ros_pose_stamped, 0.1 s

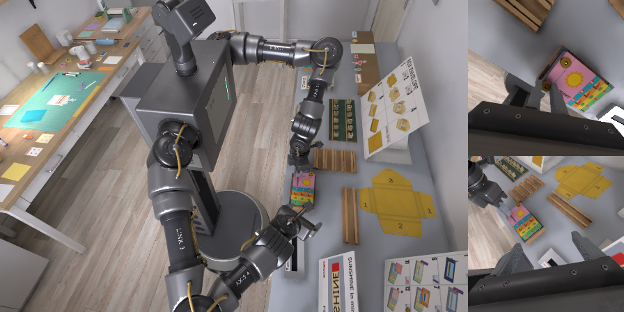R 442 -206 169, 34 62 -71, 87 -49 -1, 98. L 403 36 72, 0 0 -100, 39 -92 0, 17. Base. Camera 397 -610 1018, -24 57 -79, 96 24 -12
right_pose: {position: {x: 0.4420, y: -0.2064, z: 0.1688}, orientation: {x: -0.796, y: -0.467, z: -0.329, w: 0.197}}
right_gripper: {position: 0.0981}
left_pose: {position: {x: 0.4028, y: 0.0363, z: 0.0719}, orientation: {x: -0.980, y: -0.201, z: 0.001, w: 0.001}}
left_gripper: {position: 0.0169}
base: {forward: 0.0000, left: 0.0000, turn_left: 0.000}

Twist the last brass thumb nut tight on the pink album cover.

right_pose: {position: {x: 0.4421, y: -0.2067, z: 0.1682}, orientation: {x: -0.796, y: -0.467, z: -0.329, w: 0.197}}
left_pose: {position: {x: 0.4031, y: 0.0361, z: 0.0719}, orientation: {x: -0.999, y: 0.050, z: 0.000, w: 0.001}}
left_gripper: {position: 0.0100}
